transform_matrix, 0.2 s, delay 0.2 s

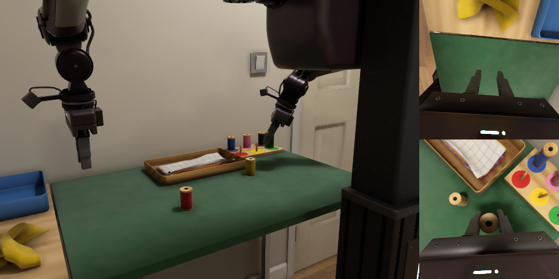R 452 -112 881, 26 36 -90, 80 -60 -1, 32. L 272 506 954, 10 0 -99, 99 6 10, 32. Base. Camera -472 554 1164, 88 -42 -24, -44 -90 -2
right matrix: 0.537 0.804 0.257 0.452 0.720 -0.595 0.357 -0.112 0.440 -0.006 -0.898 0.881; gripper: 0.032
left matrix: -0.059 0.993 0.100 0.272 0.998 0.059 0.004 0.506 -0.002 0.100 -0.995 0.954; gripper: 0.032
base: 0.000 0.000 0.000

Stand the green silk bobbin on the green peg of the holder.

right matrix: 0.707 0.623 0.335 0.496 0.557 -0.782 0.279 -0.157 0.436 -0.011 -0.900 0.888; gripper: 0.028
